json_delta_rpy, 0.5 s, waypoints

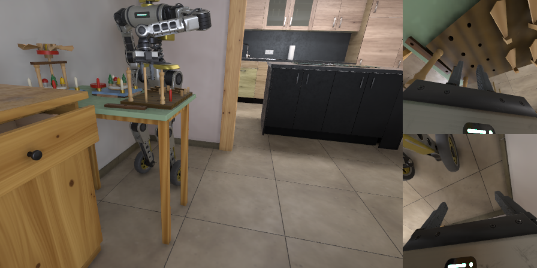R -143 -290 469, -7 5 -100, 6 -100 -5, 110. L 415 285 897, 11 17 -98, -87 50 -1, 31. Base. Camera 1265 1021 1032, -83 -42 -36, -47 88 4

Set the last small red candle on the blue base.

{"right": {"position": {"x": -0.1, "y": -0.1, "z": 0.0}}, "left": {"position": {"x": 0.6, "y": 131.6, "z": -16.9}, "rotation": {"roll": 0.5, "pitch": 0.0, "yaw": 0.0}}}
